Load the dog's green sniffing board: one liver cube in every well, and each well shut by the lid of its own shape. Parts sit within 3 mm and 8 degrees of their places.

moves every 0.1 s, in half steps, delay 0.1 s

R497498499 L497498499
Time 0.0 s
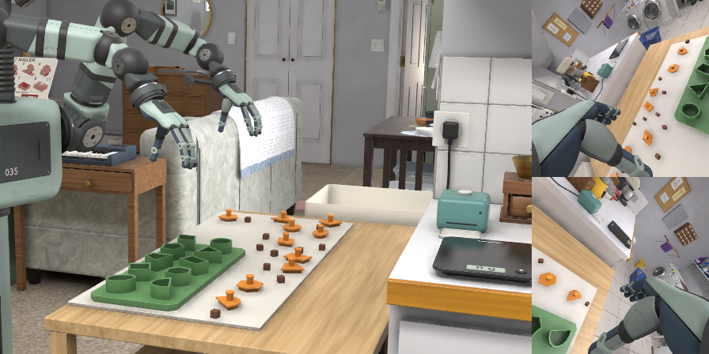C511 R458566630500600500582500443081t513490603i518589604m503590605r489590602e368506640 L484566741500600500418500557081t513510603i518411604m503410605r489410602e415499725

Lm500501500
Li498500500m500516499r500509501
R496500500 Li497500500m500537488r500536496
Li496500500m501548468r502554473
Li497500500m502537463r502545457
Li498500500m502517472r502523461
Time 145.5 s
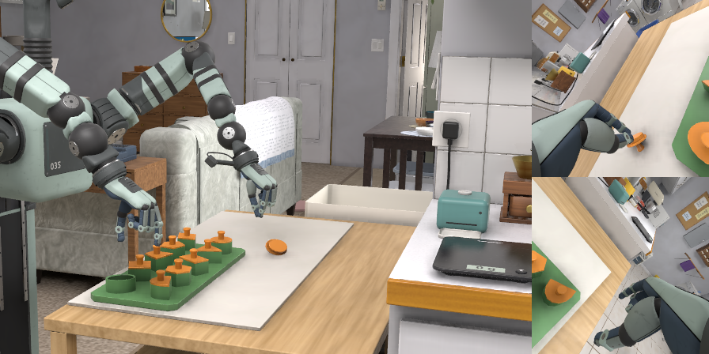C511 R445600610500600499595500469042t512502605i512576606m506536562r492534555e363511624 L499613715500600500418500557000t513466605i515458605m505463559r491466553e456524783

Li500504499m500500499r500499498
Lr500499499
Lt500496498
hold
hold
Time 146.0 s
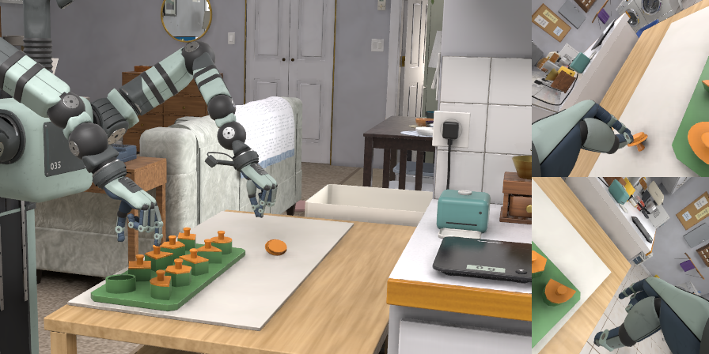C511 R445600610500600499595500469042t512502605i512576606m506536562r492534555e363511624 L499613715500600500418500557000t512467604i514458605m506463557r491465551e456524783

L497504510494490496500
L499508518488478492500t500499500i501500500m500500501
L500512522481468490500t500508500i499490501m500500503r500501502
L500512522477462490500t500515500i498482501m500500504r500501504
L498514522475460491500t500516500i498480501m500500504r500501504
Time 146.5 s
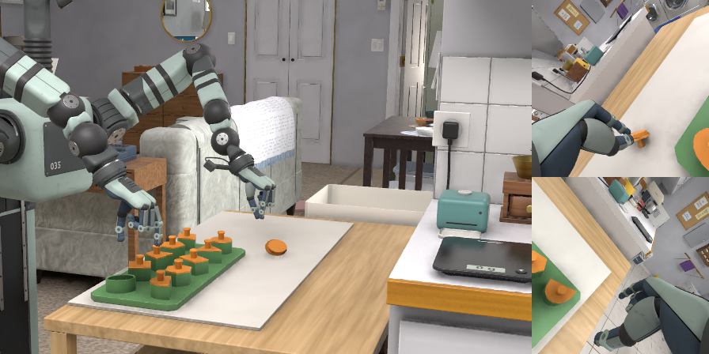C511 R445600610500600499595500469042t512502605i512576606m506536562r492534555e363511624 L500615718507599490409510541000t512470604i514455606m506463559r492466552e456525786

L499514520474460493500t500511500i499485499
L501516519472458494500i499493499
L501516519472460494500i500498499
L500518517471460497500
L502518514468462500500
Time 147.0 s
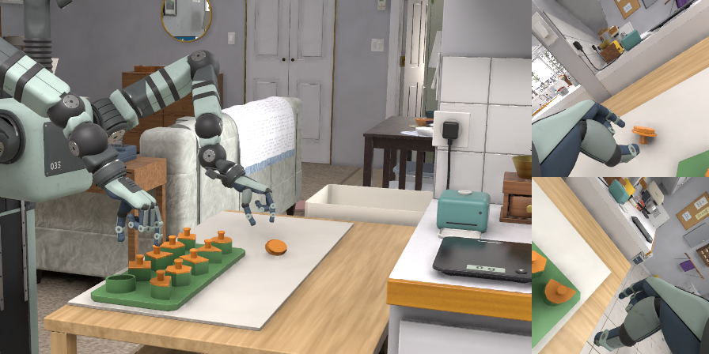C511 R445600610500600499595500469042t512502605i512576606m506536562r492534555e364511624 L500619723520593470402521501020t512483604i513438606m506463562r492466555e459530786

L503520512468462500500
L503520514467462503500t501499500i500501500e520532485
L504520509465464504500
L505520507465466505500t500499500
L505520502464468506500
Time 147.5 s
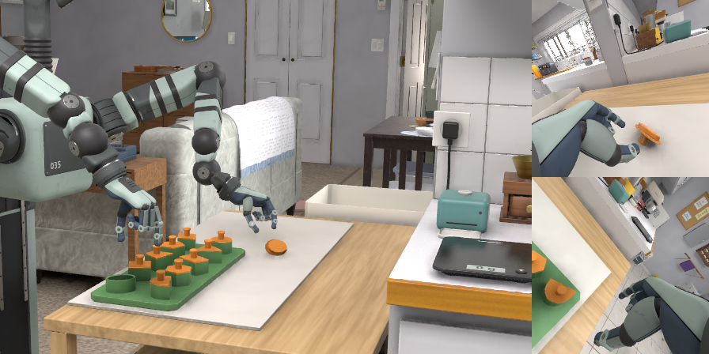C511 R445600610500600499595500469042t512502605i512576606m506536562r492534555e364511624 L502624725532581451408513462019t513483604i513439605m506463562r492466555e463537783

L506520500466470507500
L507520495478480505500
L505516491
L501508493
hold
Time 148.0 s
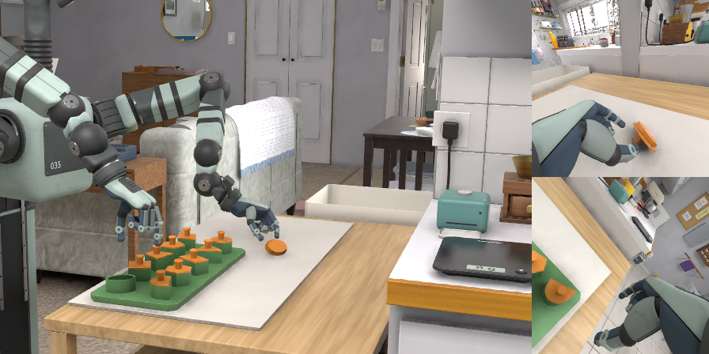C511 R445600610500600499595500469042t512502605i512576606m506536562r492534555e364511624 L504629724538572442416500445019t512483604i513439605m506463562r492466555e466543779

hold
hold
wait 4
L503508492t500497500i500504500
L509516485t500496500i500505500
L510522483t500496500i500505500
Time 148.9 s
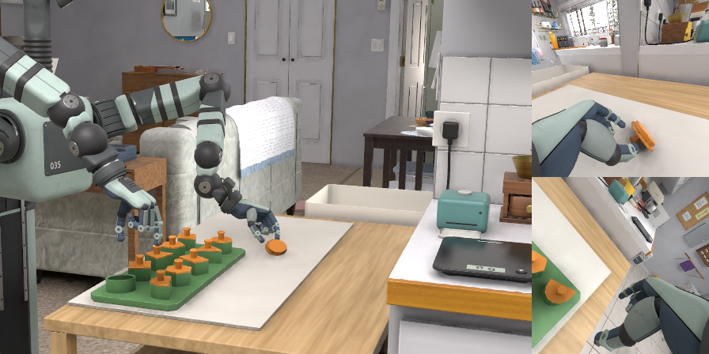C511 R445600610500600499595500469042t512502605i512576606m506536562r492534555e364511624 L505630722538572442416500445017t512482604i513440606m506463562r492466555e467544778

L508520484t500496500i500506500
L505516487t500496500i500506500
L505510491i500506500
Lt500496500i500506500
Lt500496500i501506500
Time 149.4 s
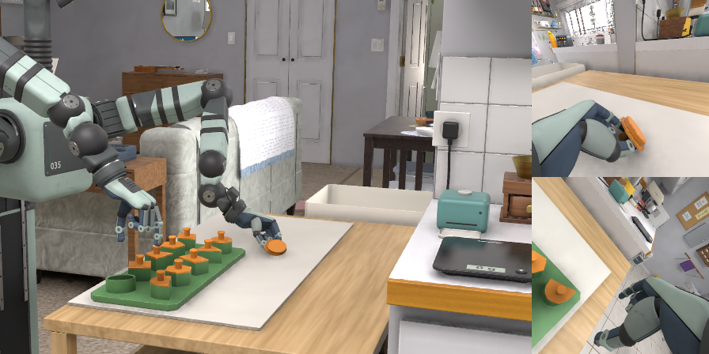C511 R445600609500600499595500469042t512502605i512576606m506536562r492534555e364511624 L507635719538572442416501445007t513476604i513449606m506463562r492466555e468547773

Lt500496500i501506500
Lt500499500i501504499
Lt500494498i501507497m500500499r500500499
L497494499t501490497i502511495m500500497r500500497
L498470501t501488496
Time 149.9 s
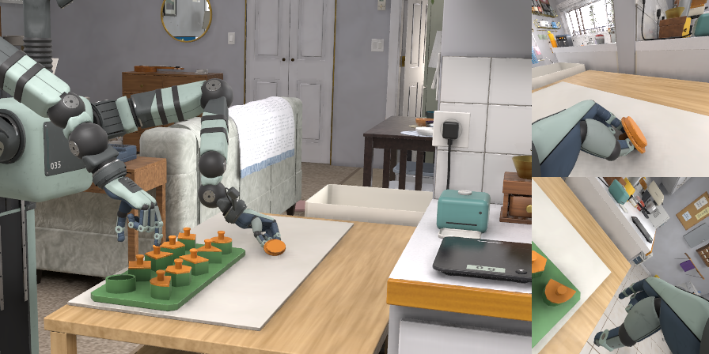C511 R445600610500600499595500469042t512502605i512576606m506536562r492534555e364511624 L507635719538572442416500445004t512475605i514453606m506463562r492466555e468547773

L498448501501500502500t502488496i502511496m500500497
L498454501512504508500m500500497r500500498
L499476498523510514500r500500498
L502486495540516523500i501512496m500500497r500500498
L504486494553520528500
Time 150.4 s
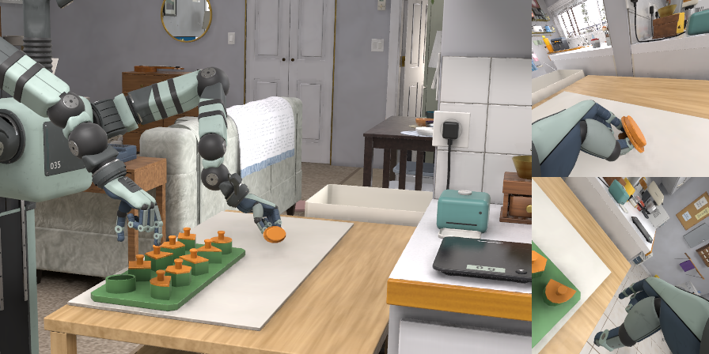C511 R445600610500600499595500469042t512502605i512576606m506536562r492534555e364511624 L507627719529581450414500450003t513473604i514452606m506463557r492466551e466540775

L503484492559522528500m500500497r500499498
L501488493561522527500e489482427
L501490493560522525500
L501494493561522523500t501489497m500499498r500499498
L500496494564522519500
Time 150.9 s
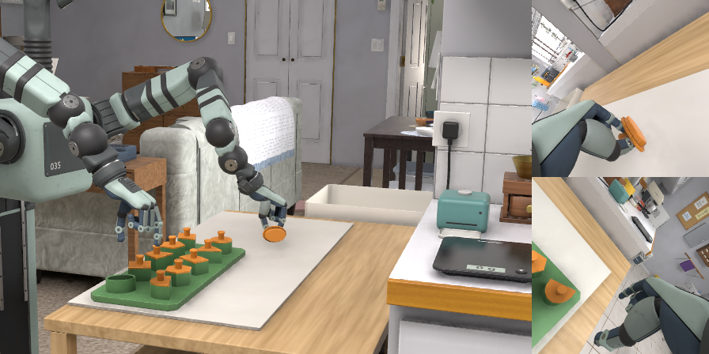C511 R445600609500600499595500469042t512502605i512576606m506536562r492534555e363511624 L508625719501600499405500468003t513474604i513453606m506463554r492465549e463533758

L499500492565522517500e465518372
L499502492564522513500e449524363
L499504492562520509500
L498524494551516507500
L497544499536512505500
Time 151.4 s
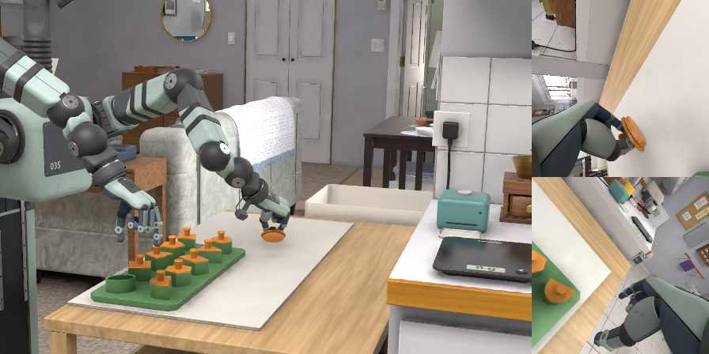C511 R445600609500600500595500469042t512502605i512576606m506536562r492534555e363511624 L508625718494583555401501488004t513474604i513453606m506462553r492465547e453538726

L499538503520508501500
L499520503506504500500
hold
hold
hold
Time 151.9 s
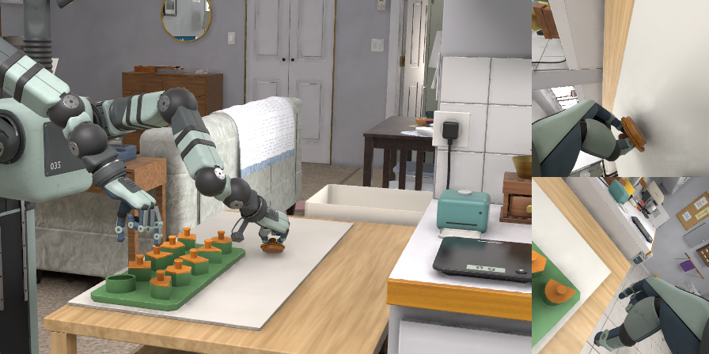C511 R445600609500600499595500469042t512502605i512576606m506536562r492534555e363511624 L508631718495575565400500493004t513474604i513453606m506462553r492465547e450549718

hold
hold
L500500504
hold
L500500504
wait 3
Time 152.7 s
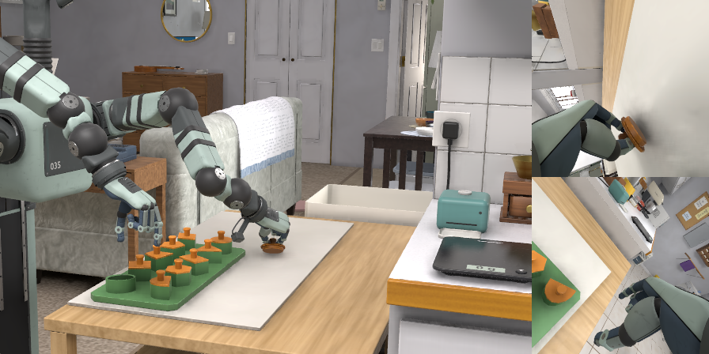C511 R445600609500600500595500469042t512502605i512576606m506536562r492534555e363511624 L508632718495576565400500493004t513474604i513453606m506462553r492465547e450549718

Lt501494499i501506498
L498500505t500499500i500501500
Lt500501500i500499500
hold
Lt500501500i500499500
Lt500501500
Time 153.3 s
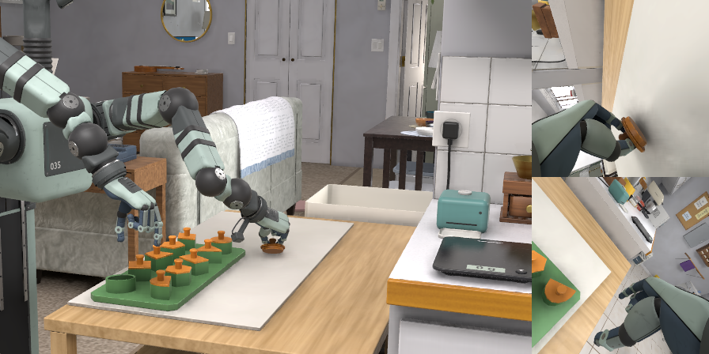C511 R445600609500600500595500469042t512502605i512576606m506536562r492534555e363511624 L508632719495576565400500493006t513476604i513451606m506462553r492465547e450549718

Lt500505500i499495500m500500501
L498496501t500508500i499489499m500500502r500501504
L499486498t500508500m500501506r500502505
L500476494t500505500m500501504r500502505
L498478496498510505500t500501500i500497500m500501506r500500505
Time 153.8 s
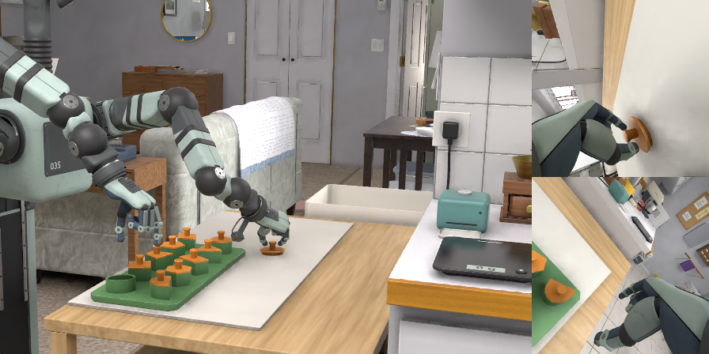C511 R445600609500600500595500469042t512502605i512576606m506536562r492534555e363511624 L508631718496576565400500493017t513482604i512443605m506462555r492466550e450549718

L498486501496522512500t500499500m500500504
L500490504492536518500t500498500m500500504
L497492503488546522500t500498500r500500501
L496492502484550524500
L496492500481550523500
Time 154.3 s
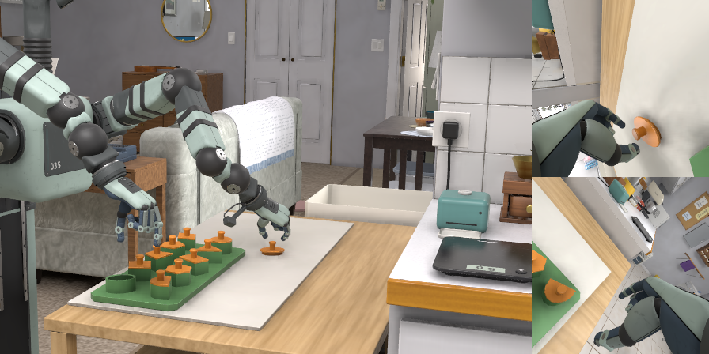C511 R445600609500600500595500469042t512502605i512576606m506536562r492534555e363511624 L508627717501579562402488517019t513483604i512440605m506463562r492466555e452536727

L497490499479550522500
L500492500477550522500
L500494500474550521500
L500496500473548519500
L500496500471546518500
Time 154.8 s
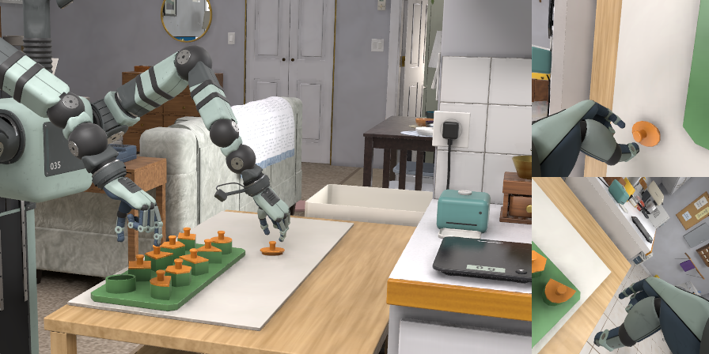C511 R445600609500600500595500469042t512502605i512576606m506536562r492534555e363511624 L508626716508590543425477562018t513482604i512440605m506463562r492466555e457525750

L500498500466546518500
L500502504464546519500
L500504506466542516500
L500506506471534514500
L502506504478524509500
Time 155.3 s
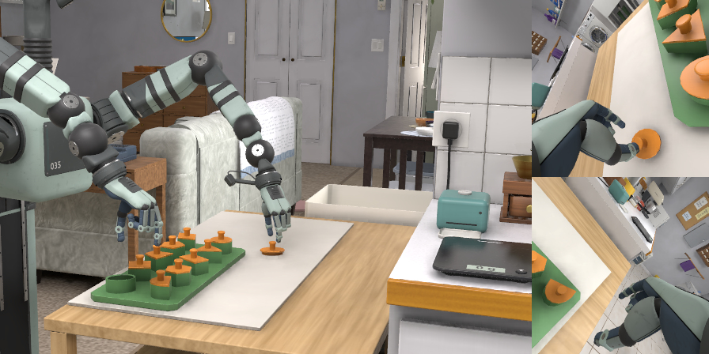C511 R445600610500600499595500469042t512502605i512576606m506536562r492534555e363511624 L508627715503599512460491591018t513482604i512440605m506463562r492466555e462530774

L499504503487512505500
L498500501
hold
hold
hold
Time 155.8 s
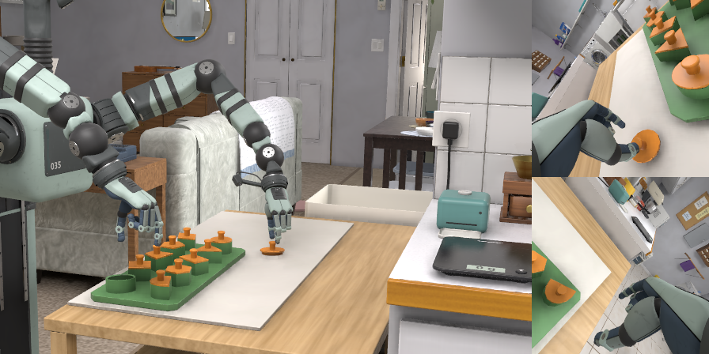C511 R445600610500600499595500469042t512502605i512576606m506536562r492534555e363511624 L508628715499600501470499595018t513482604i512440605m506463562r492466555e463535779

hold
L497498499
hold
L497498499
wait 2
L495490509500504500500
L493484516500510500500
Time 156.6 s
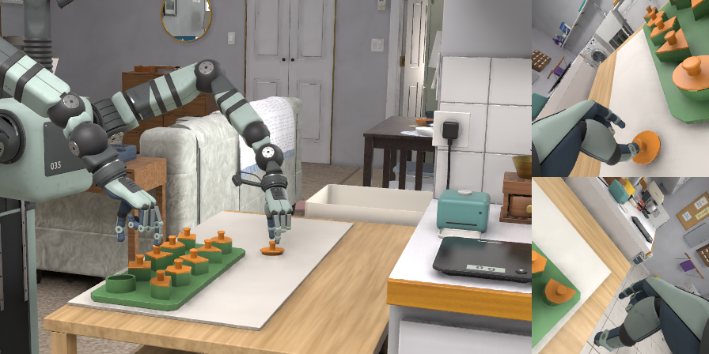C511 R445600610500600499595500469042t512502605i512576606m506536562r492534555e363511624 L508628715499600501470499595018t513482604i512440605m506463562r492466555e463535779

L492494518500512500500
L495510515500510500500
L497510510500506500500
L497504503
hold
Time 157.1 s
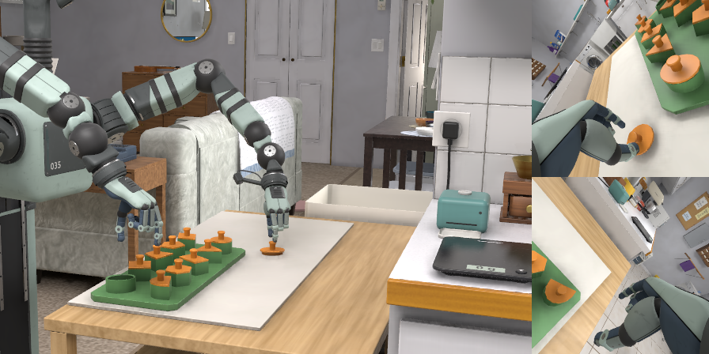C511 R445600610500600499595500469042t512502605i512576606m506536562r492534555e363511624 L507628718499600501478499598018t513482604i512440605m506463562r492466555e463535781

hold
L498508501t500499500i500502500
L498520501t500495500i500505500
L500524500i500505500
L499520498t500495500i500505500
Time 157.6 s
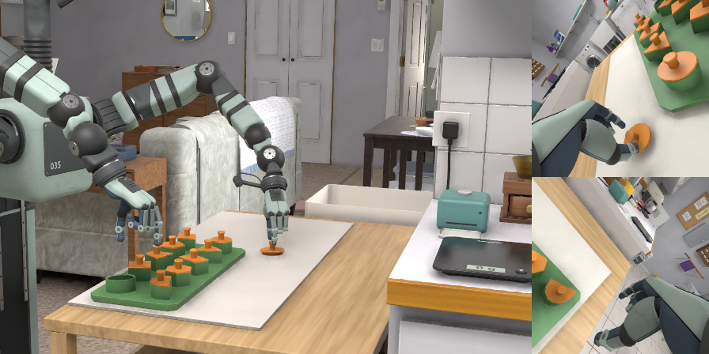C511 R445600610500600499595500469042t512502605i512576606m506536562r492534555e363511624 L507630718499600501478499598016t513481604i513441605m506463562r492466555e463536780

L498512501t500496500i501505500
Lt500496500i501505500
Lt500496500i501505500
Lt500496500i500505500
Lt500496500i500505500
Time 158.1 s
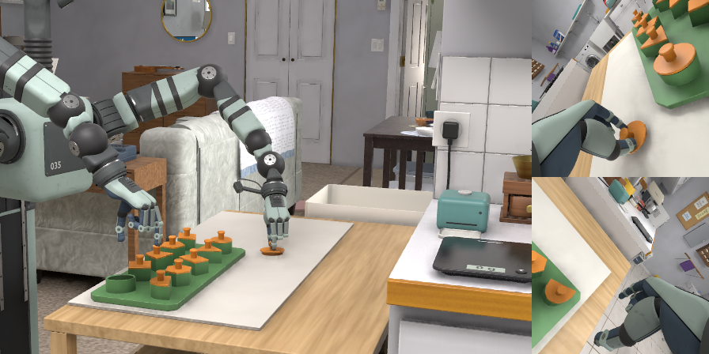C511 R445600610500600499595500469042t512502605i512576606m506536562r492534555e363511624 L507633718499600501478499598006t513474604i513449606m506463562r492466555e464538780

L497496499t500497499i500504499
L496482500t500493498i501508497m500500498r500500499e498496505
L491462495t501489496i502511495m500500497r500500497e492484507
L478440479
L459428458500498500500t501487496i502511496m500500497
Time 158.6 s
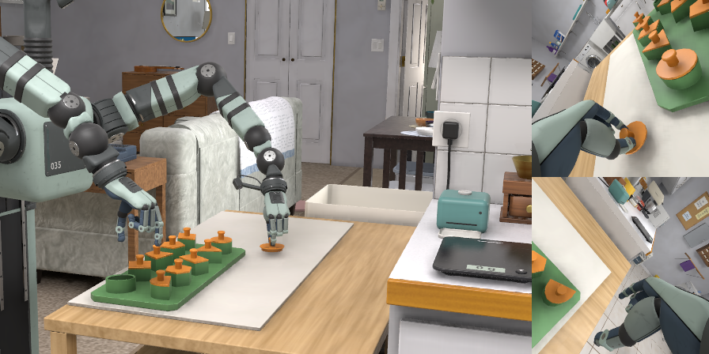C511 R445600610500600499595500469042t512502605i512576606m506536562r492534555e364511624 L506629718499600501478499598003t513473604i513451605m506463560r492466554e463536781

L439432436500494500500m500500497r500500498
L425442423500494500500t501488497r500500498
L418456415500494500500
L416466411499494498500t501489497i502512496m500500497r500500498
L413476408499494498500
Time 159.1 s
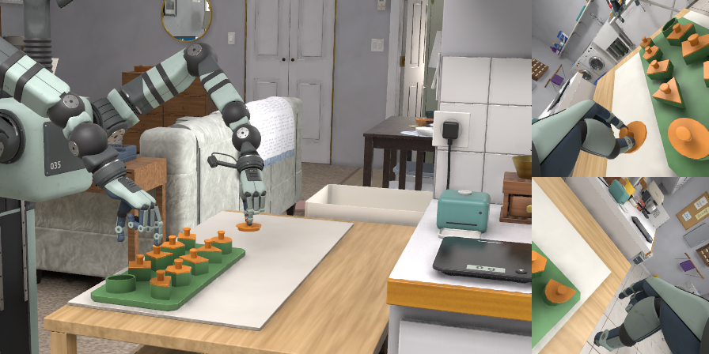C511 R445600610500600499595500469042t512502605i512576606m506536562r492534555e364511624 L491614700500600500474499597002t512472604i513450605m506463557r492466551e457523775

L413482408498494501500e484480429
L413488408498494501500m500499498r500499498e483488422
L414494410498494501500e478490414
L413498408499494498500e470492406
L413500408499492498500e467498403
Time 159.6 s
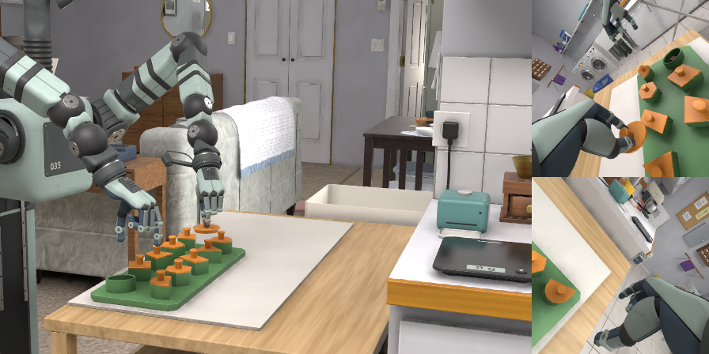C511 R445600609500600499595500469042t512502605i512576606m506536562r492534555e363511624 L468610675500600499469501595003t512472604i514450605m506462553r492465548e452517755

L413504408498492501500r500499499e461504404
L414510410498494501500e455512402
L414516412497494499500e450520404
L417520413497494499500e447528407
L422528420497494499500e459544415
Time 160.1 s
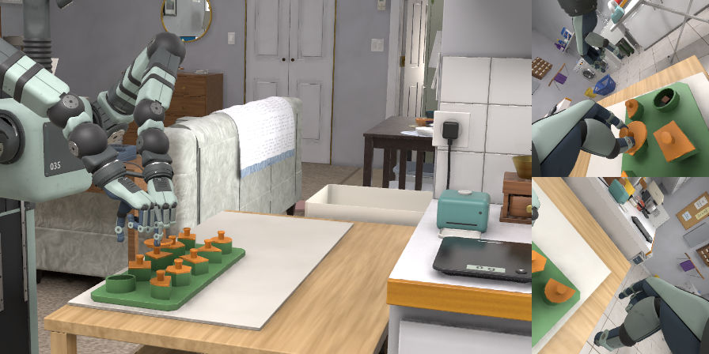C511 R445600609500600500595500469042t512502605i512576606m506536562r492534555e363511624 L445612650501600499463502593003t512472604i514450605m506462553r492464547e440518729

L433534432497494499500e482562430
L458536456498494501500e502562452
L481534480e510552472
L494520496t502489497e507530486
L498506501e502512495
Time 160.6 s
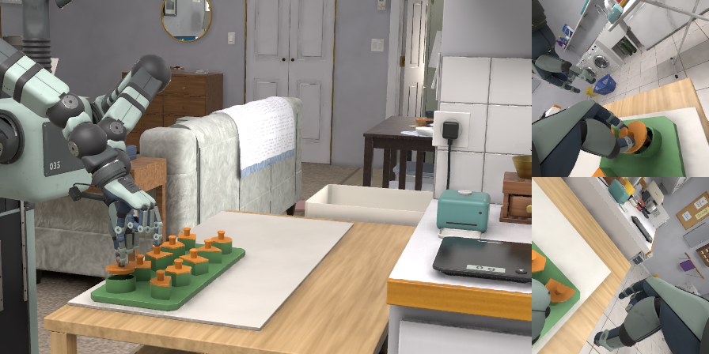C511 R445600609500600500595500469042t512502605i512576606m506536562r492534555e364511624 L431621635501600498458502591003t512472604i514450605m506462553r492464547e436532714

Le501504497
hold
L500498504500498500500
L500498506500494500500
L499496507500490500500e503510497
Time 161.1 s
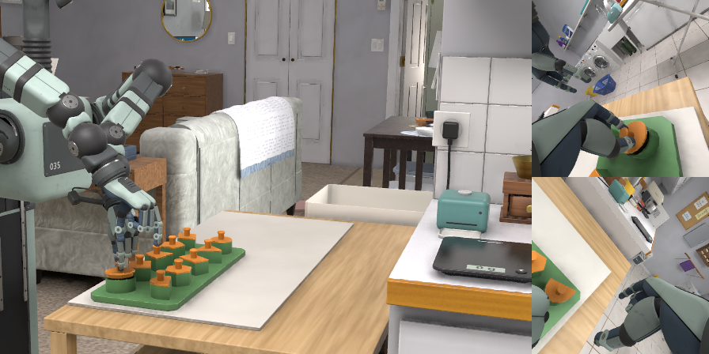C511 R445600609500600500595500469042t512502605i512576606m506536562r492534555e364511624 L431622634501600498458503591003t513472605i514451605m506462553r492464547e436533713

L500498504500492500500e509516496
L501502502e510516498
L501506502e510516498
L499508503e512520497
L499508503e510518498
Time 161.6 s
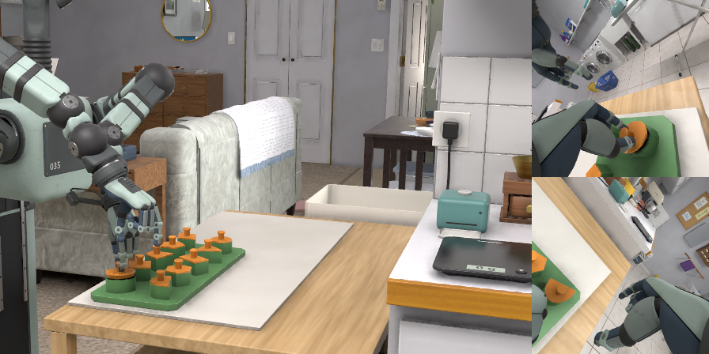C511 R445600609500600500595500469042t512502605i512576606m506536562r492534555e364511624 L431622635501600498454502589003t513472605i514451605m506462553r492464547e438536713

L499510503e508518499
L499506503t503488496e506514498
hold
hold
hold
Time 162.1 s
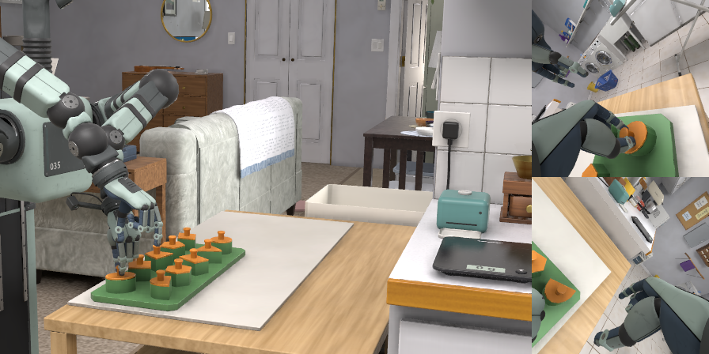C511 R445600609500600500595500469042t512502605i512576606m506536562r492534555e364511624 L431624635501600498454502589003t513472605i514451605m506462553r492464547e440539713

hold
hold
L500498504
hold
hold
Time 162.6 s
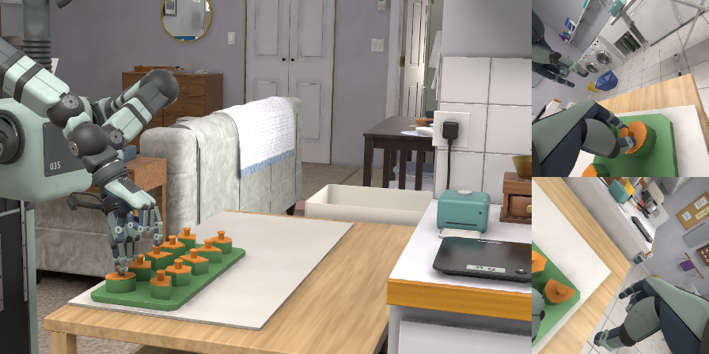C511 R445600609500600500595500469042t512502605i512576606m506536562r492534555e364511624 L431624635501600498454502589003t514472605i514451605m506462553r492464547e440539713

hold
Lt501494498i501506498
Lt500501500i500501500
Li500499500
L499500503
Lt500501500i500499500
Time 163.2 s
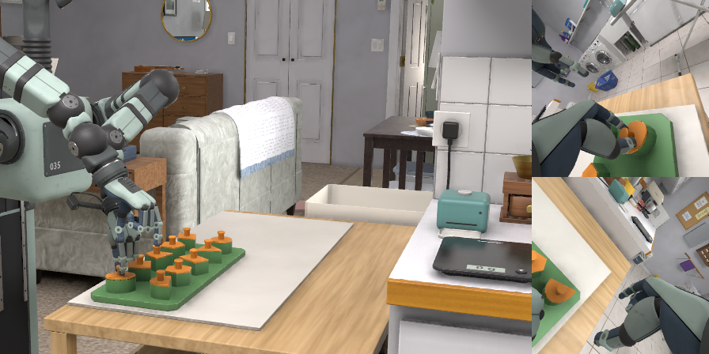C511 R445600609500600500595500469042t512502605i512576606m506536562r492534555e364511624 L431624635501600498454502589006t513474605i514449606m506462553r492464547e440539713

L499498503i500499500
L499490503t500505500i499495500
L499480503t500508500i499491500m500501504r500501504
L499462503t499510500i499489500m500502506
L503444507t499511500i499489500m500502506r500501504
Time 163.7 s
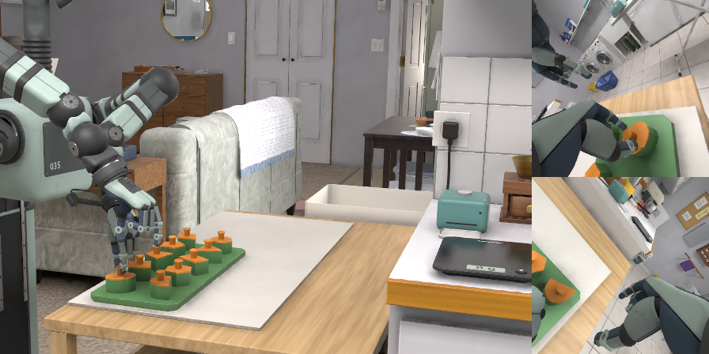C511 R445600609500600500595500469042t512502605i512576606m506536562r492534555e364511624 L431622635501600498454502589014t513479605i513443606m506463555r492465549e440538713

L518432534500496500500t500511500i500489500m499500505r500501505
L535428564500494500500t500512500i500489500m499499504
L552438589500490500500t500511500i500489500
L561456602501486502500r500500502e548466591
L565472605503486501500e547480593
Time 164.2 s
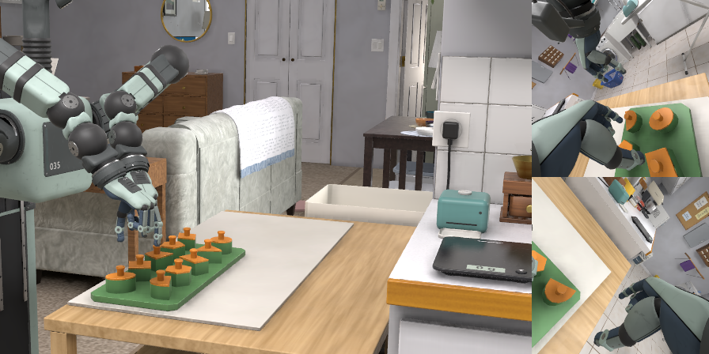C511 R445600609500600500595500469042t512502605i512576606m506536562r492534555e364511624 L440605649501600498448503586039t513496605i512426606m505463562r492466555e444525727

L565478607503486501500e540484598
L566484609502486499500e535490602
L566488609502484499500
L566492609503484501500
L566494609501486502500
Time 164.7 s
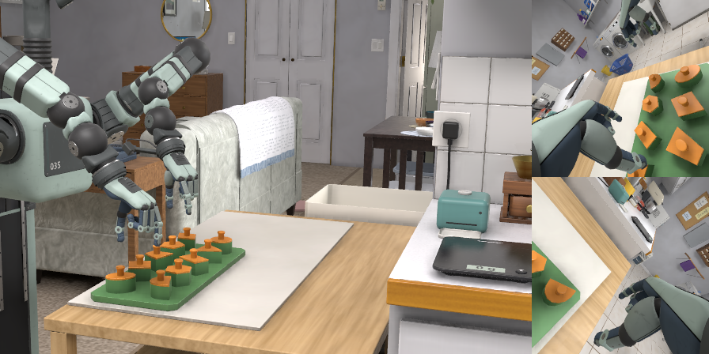C511 R445600609500600500595500469042t512502605i512576606m506536562r492534555e363511624 L458601678501600499437501578042t513498605i512424606m505463562r492466556e455521754

L567496611500486500500
L566498609502486499500e507526614
L566498609503486501500e502536610
L565500607501484502500e494540606
L565502605502484499500e486542599
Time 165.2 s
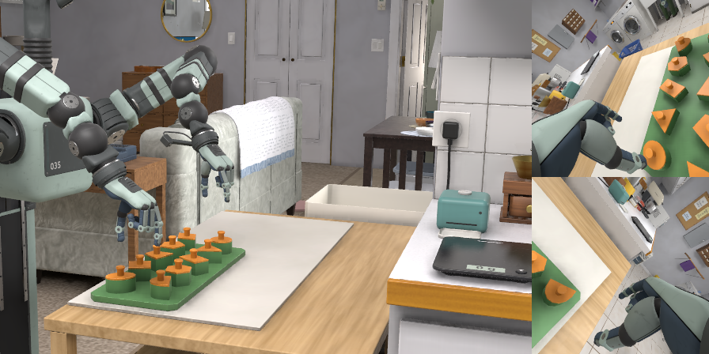C511 R445600610500600500595500469042t512502605i512576606m506536562r492534555e363511624 L476600707500600500427500569042t513498605i512424606m505463562r492466556e457526785

L561504602502486499500
L550504585502488499500
L536502561500492500500
L519500531
hold
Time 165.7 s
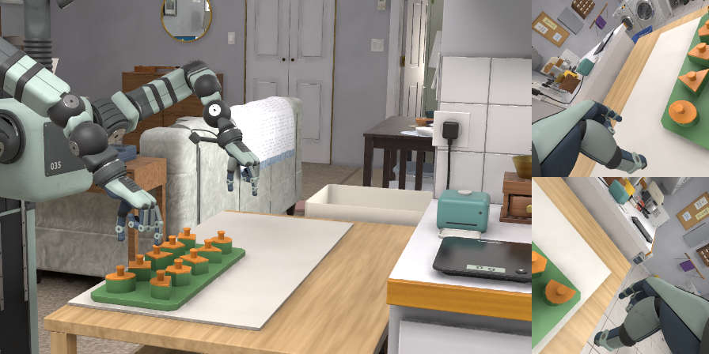C511 R445600610500600499595500469042t512502605i512576606m506536562r492534555e363511624 L489602729500600500421499561042t513498605i512424606m505463562r492466556e452537807

hold
L497498499
hold
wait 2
L497498499
hold
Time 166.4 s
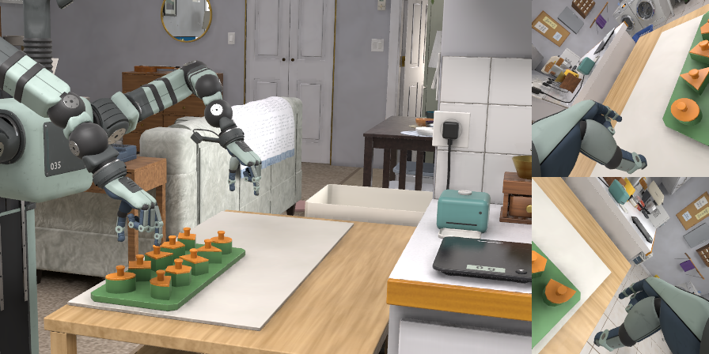C511 R445600610500600499595500469042t512502605i512576606m506536562r492534555e364511624 L489601729500600501421499561042t513498605i512424606m505463562r492466556e452537807

hold
hold
hold
hold
hold
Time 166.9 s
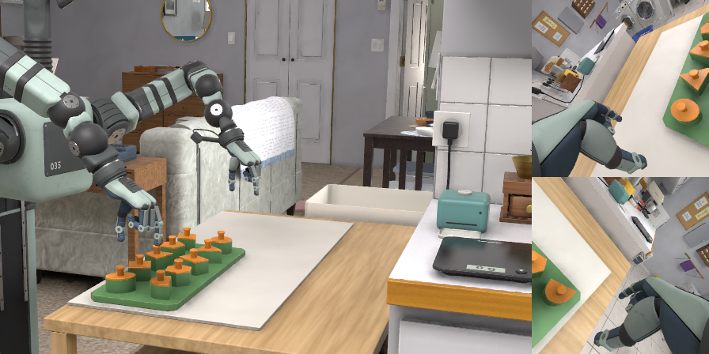C511 R445600610500600499595500469042t512502605i512576606m506536562r492534555e364511624 L489601729500600501421499561042t513498605i512424606m505463562r492466556e452537807

hold
hold
hold
hold
hold
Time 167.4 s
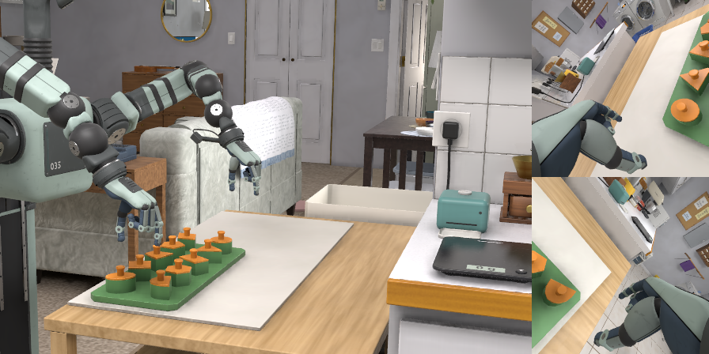C511 R445600610500600499595500469042t512502605i512576606m506536562r492534555e364511624 L489601729500600501421499561042t513498605i512424606m505463562r492466556e452537807

done
